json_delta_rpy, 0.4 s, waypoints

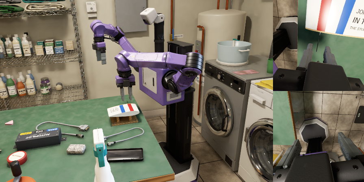R 398 -147 204, 0 0 -100, 0 -100 0, 94. L 388 229 80, -1 -1 -100, 97 -24 -1, 30. Base. Camera 797 1276 566, -38 -85 -37, -90 43 -5

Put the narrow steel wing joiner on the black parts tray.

{"right": {"position": {"x": -0.1, "y": -0.1, "z": 0.0}}, "left": {"position": {"x": -2.0, "y": -1.0, "z": -7.5}, "rotation": {"roll": 0.2, "pitch": -0.6, "yaw": 0.5}, "grip": 0.28}}
